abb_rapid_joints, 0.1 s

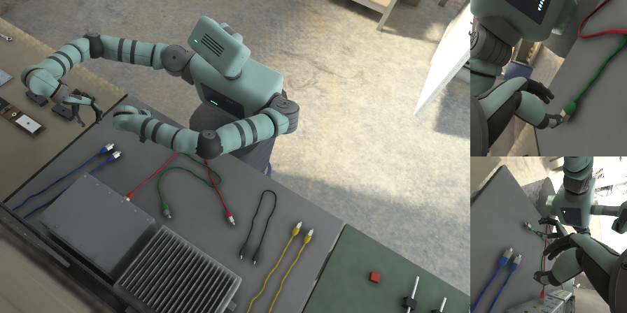R joints 77 85 -42 84 -84 129 8, 495 -317 154, 29 44 -85, -84 54 0, 34, tips 13 16 104, 20 63 106, 5 63 105. L joints 119 5 -80 65 -65 89 46, 354 -224 59, 1 -30 -96, 100 4 0, 33, tips 13 -16 104, 20 -63 106, 5 -62 105. Torso joints 138. Base. Camera 889 424 1141, -49 -22 -85, -54 84 9
T_ROB_R: MoveAbsJ [77.3,85.3,-41.8,84.1,-84.0,129.1,7.6], vmax, fine, tool0;
T_ROB_R: g_MoveTo 34.3;
T_ROB_R: Set_thumb [13.0,16.0,104.2];
T_ROB_R: Set_index [20.0,62.7,105.6];
T_ROB_R: Set_middle [5.0,63.1,105.4];
T_ROB_L: MoveAbsJ [119.0,5.3,-80.5,64.7,-64.8,89.5,46.5], vmax, fine, tool0;
T_ROB_L: g_MoveTo 33.4;
T_ROB_L: Set_thumb [12.8,-16.5,104.5];
T_ROB_L: Set_index [19.6,-62.7,105.7];
T_ROB_L: Set_middle [5.3,-62.2,105.3];
Set_torso [138.5];
Set_base [0.0,0.0,0.0];

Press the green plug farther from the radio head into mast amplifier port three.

T_ROB_R: MoveAbsJ [77.2,85.2,-41.5,84.5,-83.8,128.7,8.3], vmax, fine, tool0;
T_ROB_R: g_MoveTo 34.2;
T_ROB_R: Set_thumb [12.9,16.1,104.2];
T_ROB_R: Set_index [20.0,63.4,105.5];
T_ROB_L: MoveAbsJ [118.9,5.6,-80.5,65.2,-64.9,89.2,46.8], vmax, fine, tool0;
T_ROB_L: g_MoveTo 33.5;
T_ROB_L: Set_thumb [12.8,-16.2,104.5];
T_ROB_L: Set_index [19.8,-63.3,105.4];
T_ROB_L: Set_middle [5.3,-62.3,105.3];
Set_base [0.2,0.0,0.0];
